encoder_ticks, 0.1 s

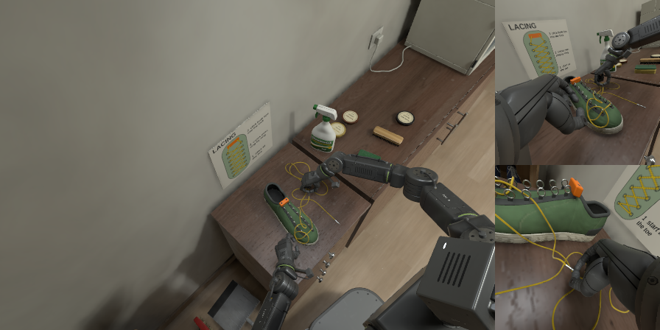R joints 54 29 -68 59 93 -48 -35, 591 -129 26, -16 14 -98, 64 77 0, 0, tips 15 33 91, 16 44 92, 6 37 54, -8 33 50, -18 33 45. L joints 34 60 -68 126 12 -27 81, 435 80 135, 10 -59 -80, -92 24 -30, 5, tips 15 -27 91, 15 -52 92, 5 -36 62, -8 -34 55, -18 -33 50. Torso joints 779. Base. Camera 193 322 1295, 46 -22 -86, -59 -80 -10
2657,2382,1275,2714,3112,1496,1650,0,15,33,91,16,44,92,6,37,54,-8,33,50,-18,33,45,2436,2726,1269,3476,2189,1741,2974,5,15,-27,91,15,-52,92,5,-36,62,-8,-34,55,-18,-33,50,779,0,0,2048

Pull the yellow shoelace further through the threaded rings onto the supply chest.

2652,2395,1269,2742,3095,1517,1700,0,16,38,88,17,40,89,6,37,54,-8,34,49,-18,34,44,2435,2726,1270,3476,2188,1741,2974,5,15,-27,91,15,-52,92,5,-37,62,-8,-34,55,-18,-33,49,779,0,0,2048
